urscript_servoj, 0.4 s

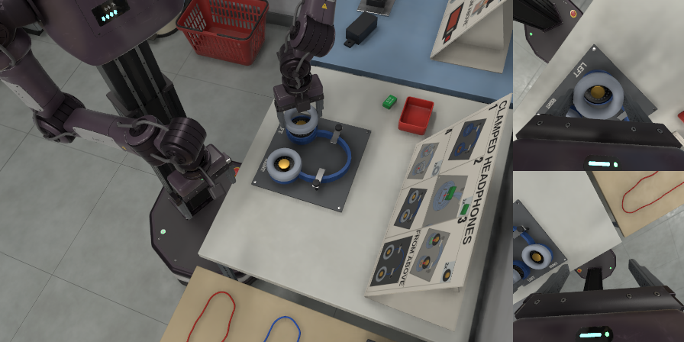R joints -8 0 -22 116 -10 -109 31, 368 -80 179, 0 0 -100, 0 -100 0, 110. L joints 48 63 -94 114 -55 -33 105, 293 247 66, 1 0 -100, 43 90 0, 87. Torso joints 946. Base. Camera 877 -220 1070, -46 24 -85, 64 75 -14
servoj([-0.1409, -0.0029, -0.3845, 2.0313, -0.1715, -1.9057, 0.5430]) # right
rq_move(0) # right
servoj([0.8338, 1.1026, -1.6464, 1.9819, -0.9574, -0.5746, 1.8342]) # left
rq_move(53) # left
set_torso([0.946])
set_base([0.000, 0.000, 0.0000])

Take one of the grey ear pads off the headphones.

servoj([-0.1410, -0.0025, -0.3853, 2.0315, -0.1715, -1.9057, 0.5438]) # right
servoj([0.8502, 1.2928, -1.7018, 2.0556, -0.8633, -0.5279, 1.1264]) # left
rq_move(77) # left
set_base([0.000, 0.000, -0.0001])
